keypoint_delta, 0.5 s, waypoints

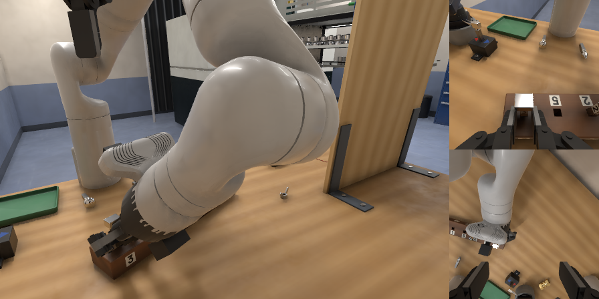R -136 -10 209, 0 100 0, -34 0 -94, 85. L -155 246 327, -60 66 45, 60 0 80, 19. Camera 303, -1 34 94, 100 3 0

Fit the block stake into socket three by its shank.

L514485490502500504497500497
